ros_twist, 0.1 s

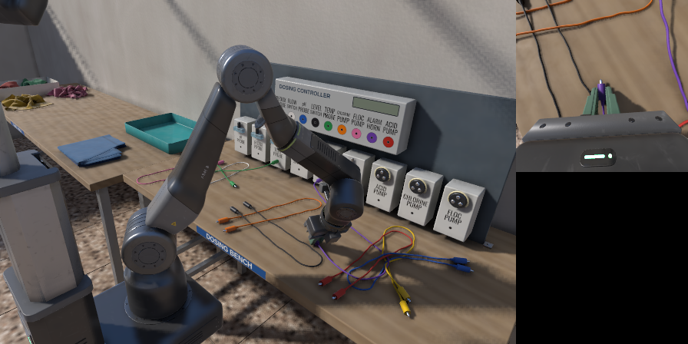R 463 -192 19, 23 46 -86, 89 -45 -1, 13. Base. Camera -240 -637 615, 65 63 -43, 70 -71 1

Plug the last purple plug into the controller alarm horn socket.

twist: {linear: {x: 0.074, y: 0.012, z: 0.154}, angular: {x: -0.01, y: 0.01, z: -0.53}}
gripper: {position: 0.000}
cmd_vel: {linear: {x: 0.000, y: 0.000}, angular: {z: 0.00}}
